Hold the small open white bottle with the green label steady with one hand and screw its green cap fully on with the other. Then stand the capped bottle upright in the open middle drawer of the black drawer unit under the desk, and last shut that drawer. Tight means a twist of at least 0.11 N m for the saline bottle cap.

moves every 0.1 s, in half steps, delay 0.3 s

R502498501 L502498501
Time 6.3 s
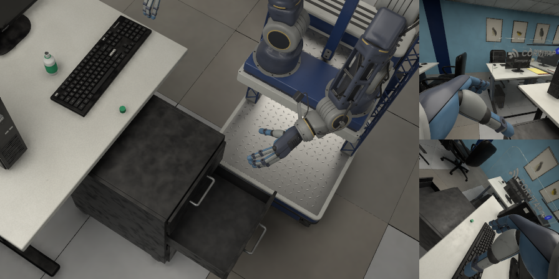C562 R482803527500600500449500414081t513490603i518589604m503590605r489590602e551710521 L553795403422559520534513593081t513510603i518411604m503411605r489410602e625706456

hold
Ri501500500r500491501
Rm501500500r500464495
Ri502500500m502500500r502447472
Rr502458456
Rr502482465
Rr501497483
Rr500499494
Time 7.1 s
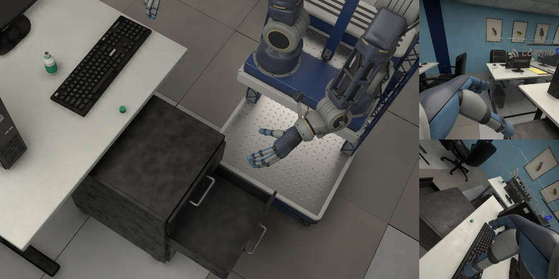C562 R482803527500600500449500414081t513490603i519589604m504590605r489552595e551710521 L553795403422559520534513593081t513510603i518411604m503411605r489410602e625706456

Rt500501500i500499500m500499500r500500495
R494502501497504501500t500512501i500485501m500488500
R483508500496512499500t500512501
R467512499493520500500t500514501i500488500m500488500
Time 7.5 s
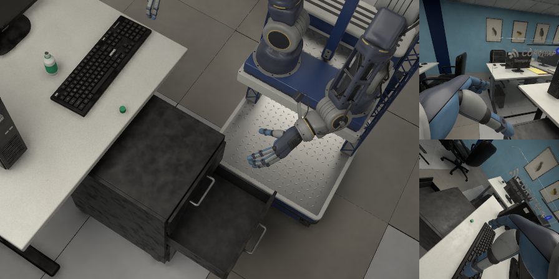C562 R482803527500600500449500414081t513489603i520589604m505590605r492533559e551710521 L553795403422559520534513593081t513510603i518411604m503411605r489410602e625706456

R455516498490526500500t500513500i500489500m500488500
R449520496488532499500t500512500i500490500m500488500
R446522497488534499500t500505500i500495500m500493500
R445522496488534499500t500504500i500497500m500495500
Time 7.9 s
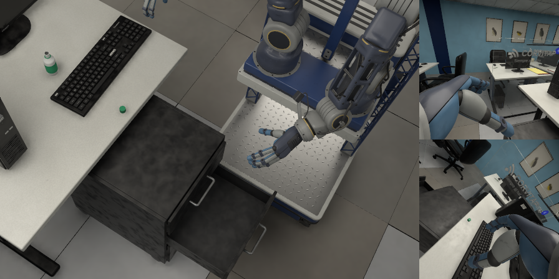C562 R478805527500600497442497419061t513502605i520574605m505577605r491534556e548711522 L553795403422559520534513593081t513510603i518411604m503411605r489410602e625706456

R445522496488534499500t500505499i500497499m500498499
R445520496488534499500t501518497i499491499m500492498r500500498
R445520496488534499500t500505500i500497500m500497500r500500499
R445522496488534499500t500496501i500503501m500501501r500500501
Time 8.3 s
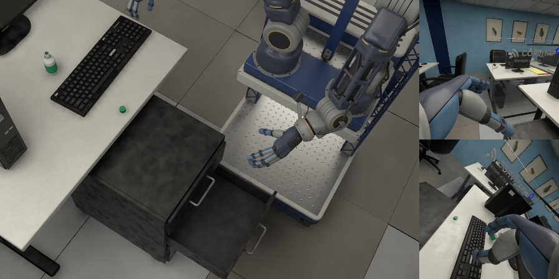C562 R466810525500599488424492436041t513512605i520565605m505566605r491534556e541715524 L553795403422559520534513593081t513510603i518411604m503411605r489410602e625706456

R446522494488532499500r500500501
R445520496488534499500
R445520496488534499500
R446522494488534499500
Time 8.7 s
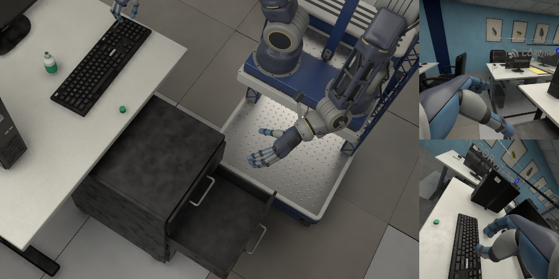C562 R453815524497598479410488458029t513520604i520561605m505562605r491534555e533719525 L553795403422559520534513593081t513510603i518411604m503411605r489410602e625706456

R446522494488534499500
R446520497490534500500
R445520496490534500500
R446522494488534499500
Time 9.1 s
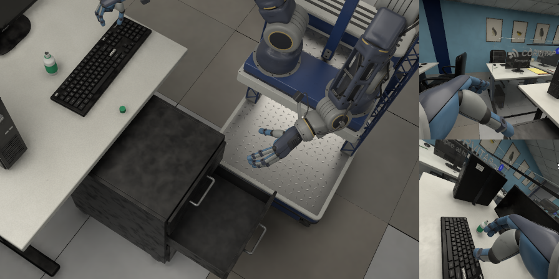C562 R440820522492596472402487484037t513515605i520564606m505564605r491534555e526724526 L553795403422559520534513593081t513510603i518411604m503411605r489410602e625706456

R446522494488534499500
R446520494488534499500
R445518496488534499500
R445520496488534499500
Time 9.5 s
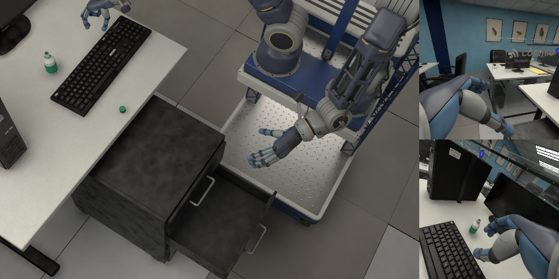C562 R428825520485593467401488510037t513515605i520564606m505564605r491534555e519730525 L553795403422559520534513593081t513510603i518411604m503411605r489410602e625706456

R445520496488534499500
R446520494490534500500
R446520494490534500500
R449518494490532500500
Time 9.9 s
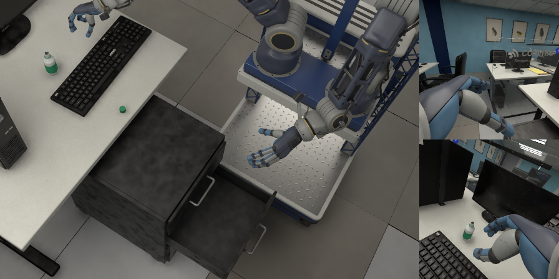C562 R415830519478590463407492536037t513515605i520564606m505564605r491534555e511737521 L553795403422559520534513593081t513510603i518411604m503411605r489410602e625706456

R452516496490530500500
R462512495493522500500
R475510497494516501500
R486504500497510501500
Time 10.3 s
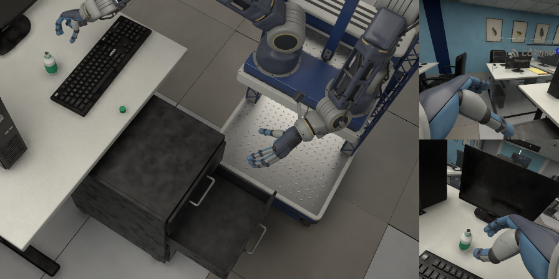C562 R403835517469587462419496559037t513515605i520564606m505564605r491534555e503746512 L553795403422559520534513593081t513510603i518411604m503411605r489410602e625706456

hold
hold
hold
hold
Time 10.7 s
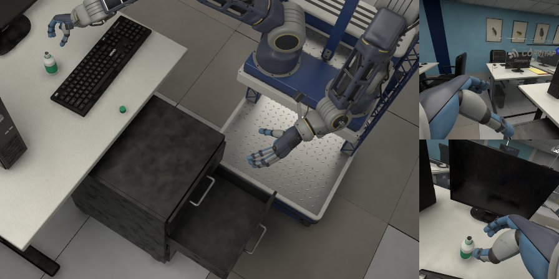C562 R396837516464586463427500569037t513515605i520564606m505564605r491534555e499752509 L553795403422559520534513593081t513510603i518411604m503411605r489410602e625706456

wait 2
R503496502
hold
R502496504
hold
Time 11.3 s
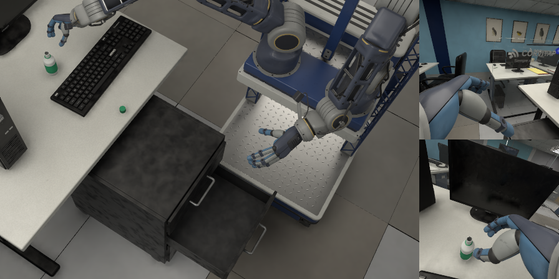C562 R396837516464586463428499569037t513515605i520564606m505564605r491534555e499752509 L553795403422559520534513593081t513510603i518411604m503411605r489410602e625706456

R502496501
R498500499
R488514499
R477530498
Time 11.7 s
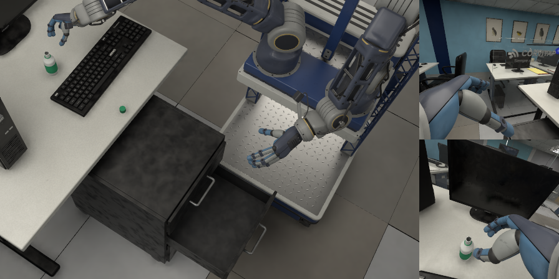C562 R396837516464586463428499569037t513515605i520564606m505564605r491534555e499752509 L553795403422559520534513593081t513510603i518411604m503411605r489410602e625706456

R471540497
R470542494
R474540492
R481536489
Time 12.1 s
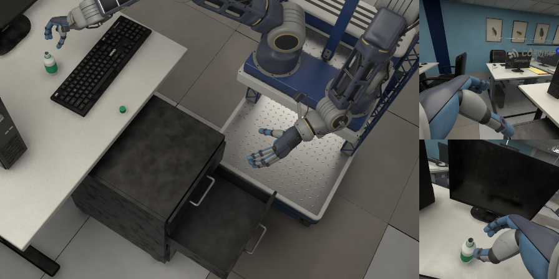C562 R392842516464586463428500569037t513515605i520564606m505564605r491534555e497756510 L553795403422559520534513593081t513510603i518411604m503411605r489410602e625706456

R486530488
R491524489
R496512495
hold
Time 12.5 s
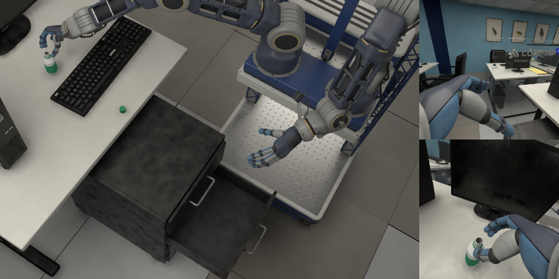C562 R387850514464586463428500569037t513515605i520564606m505564605r491534555e493767511 L553795403422559520534513593081t513510603i518411604m503411605r489410602e625706456

hold
hold
hold
hold
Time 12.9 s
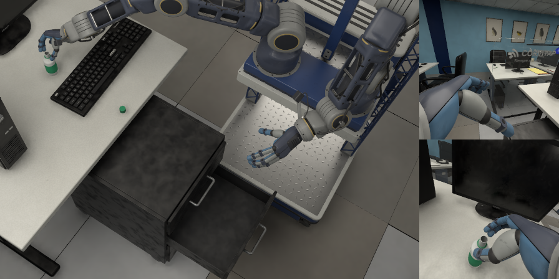C562 R386853513464586463428499569037t513515605i520564606m505564605r491534555e492771510 L553795403422559520534513593081t513510603i518411604m503411605r489410602e625706456

R501498498
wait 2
Rt500503500i500498500m500499500
Rt500507500i500494500m500495500
hold
Rt500506500i500494500m500495500
Rt500505500i500494500m500495500
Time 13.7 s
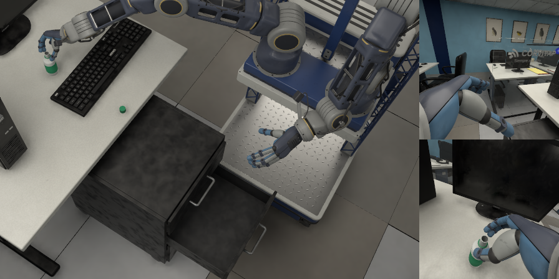C562 R386853512464586463428499569035t513516605i520563606m505564605r491534555e492771509 L553795403422559520534513593081t513510603i518411604m503411605r489410602e625706456

Rt500504500i500494500m500495500
Rt500504500i500493500m500495500
Rt500505500i500493500m500495500
Rt500505500i500493500m500495500
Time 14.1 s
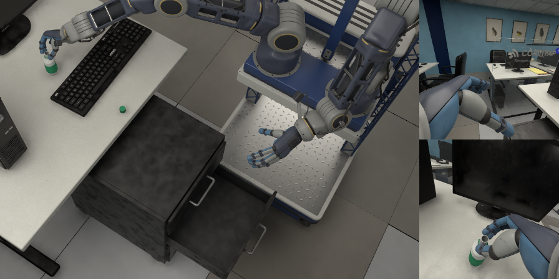C562 R386853512464586463428499569020t513524605i520555606m505557605r491534555e492771509 L553795403422559520534513593081t513510603i518411604m503411605r489410602e625706456

Rt500500499i500498499m500494499
Rm500494500
Rt500507498i499495498m500499499
Rt501514497i499493499m500499499r500500498
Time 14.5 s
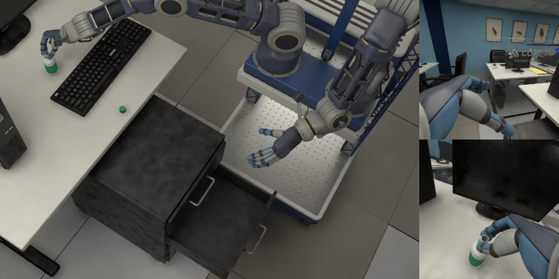C562 R386853512464586463428499569011t513526605i520549607m505551606r491534555e492771509 L553795403422559520534513593081t513510603i518411604m503411605r489410602e625706456

Rm500499498
Rt501513497i499492498m500496498r500500497
Rm500494498
Ri498492497m500494498r500500498
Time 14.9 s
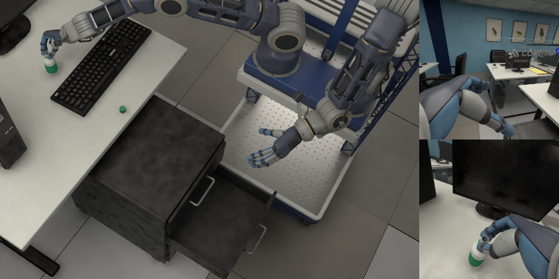C562 R386853512464586463428499569009t513528605i520548606m505551606r491534554e492771509 L553795403422559520534513593081t513510603i518411604m503411605r489410602e625706456

Rr500500498
Rt501512496r500500498
Lt500499500i500501500m500501500r500501500
R506484499r500501498 L498502503t500496501i500505501m500505500r500505500
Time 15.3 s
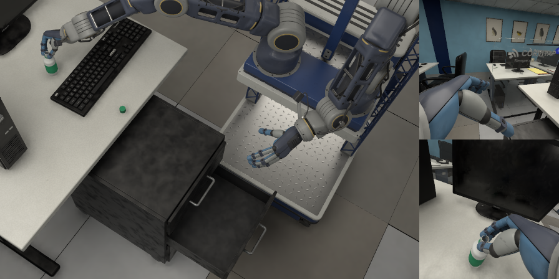C562 R386853512464586463428500569009t513528605i520547606m506550605r491534552e492771509 L553795403422559520534513593081t513510603i518411604m503411605r489410602e625706456

R508464496 L491510506503502502500t500495501i500507501r500505500
R510440492e513454495 L482516509504504505500t500492501i500507501m500505500r500505500
R516424491t502513496m499494497r500501498e521440498 L476520510504504505500i500504500m500505500r500505500
R528418481500498500500t502515495e529426493 L469526513505504506500t500499500i500501500m500501500r500505500
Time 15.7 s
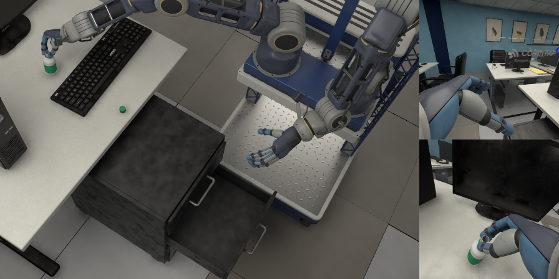C562 R387851512464586463428500569008t512528605i520547606m506550605r491534549e492770509 L552795403422559520534513593081t513508604i518415605m503414605r489413602e625706456

R544422467498494499500t503516495i498492497m499493497e537418482 L464532517507506507500t500489501i500506501m500503500r500503500
R560442452500488500500m500493497r500501499e541420465 L461536517510506507500t500499500i500501500m500501500
R573470444500486500500 L459536518510506507500t500490500i500505500m500504500
R582490438498484499500 L458536519509506508500t500504499i500497499m500501500
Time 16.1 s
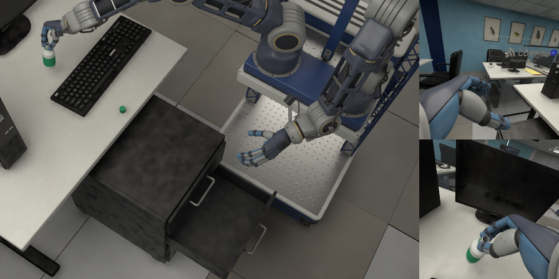C562 R391836508465586463427500568008t512528605i520547606m505550605r491535547e497757508 L546800406420555525536510593070t513502605i518420606m503418605r490419602e619709450

R585496437498482499500e542454432 L458536519509508508500
R584498439500482500500e543462435 L459536518509508508500
R582498438500484500500e543466442 L459536518509506508500i500499500
R583498436500484500500e542468446 L457536516509506508500
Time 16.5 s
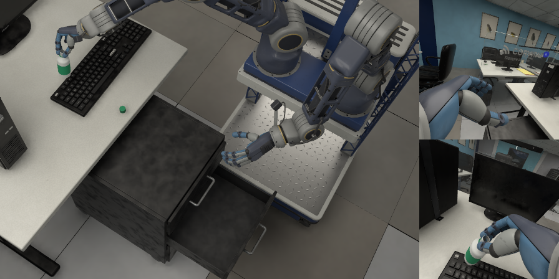C562 R407830495469586458420500560008t513528605i520547606m505550605r491536546e506742497 L537809410419548533540506591062t513497605i518422605m503421605r490420602e608714441

R583498436500482500500 L456536518509506508500t500501500
R582498438500482500500 L459536518507506507500
R582498438500484500500 L459536518507506507500
R582496435500484500500e547476467 L458536519509506508500
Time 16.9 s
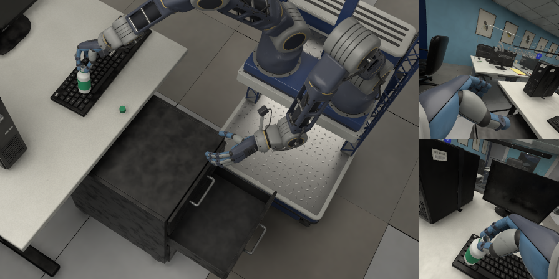C562 R426830481474585455413499549008t513528605i520547606m505550605r491536546e516734483 L526817413418541540545503589067t513500604i518420605m503420605r490420602e598723433

R582498435501482498500e549480464 L458538519509506508500
R582498438499482497500e550484456 L457536516509508508500
R583498436498482499500 L457536516509506508500
R583498436500484500500e555490455 L458536519509506508500
